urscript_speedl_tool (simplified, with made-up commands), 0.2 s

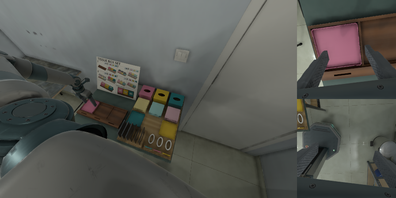R 436 287 12, 0 100 0, 86 0 -52, 128. L -478 769 514, 0 100 0, 94 0 -34, 84. Base. Camera 839, 0 81 59, 100 0 0

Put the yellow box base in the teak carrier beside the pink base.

right: speedl(in_tool([-0.002, 0.000, -0.001, 0.00, 0.00, 0.00]), a=5)
right: rq_move(0)
left: speedl(in_tool([0.006, 0.224, -0.027, 0.00, 0.00, 0.00]), a=5)
left: rq_move(87)
set_base([0.000, 0.000, 0.00])
